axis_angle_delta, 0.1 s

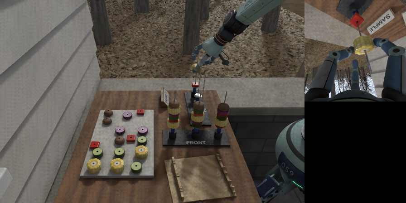R 142 -527 176, 29 -44 -85, 89 -18 41, 51, tips 0 -9 148, 47 28 148, -33 19 147. Base. Camera 724 314 656, -31 -76 -57, -92 38 -1

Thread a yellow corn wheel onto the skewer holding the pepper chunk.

position: -0.1 0.0 -3.7; gripper: 3.6; thumb: 0.0 0.1 -0.1; index: -0.5 -0.3 0.0; middle: 0.0 0.0 0.0
base: 0.0 0.0 0.0
